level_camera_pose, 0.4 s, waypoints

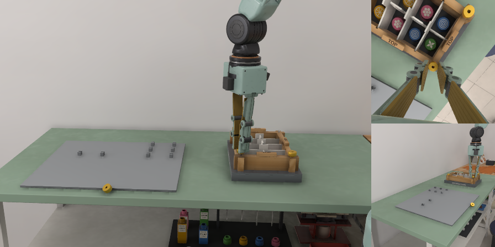R 168 417 1173, 0 100 0, 36 0 -93, 24. Base. Camera 530, 0 29 96, 100 0 0
R542604543500600500536500407024 B500500500

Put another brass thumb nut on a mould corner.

R542605543499600500508500400000
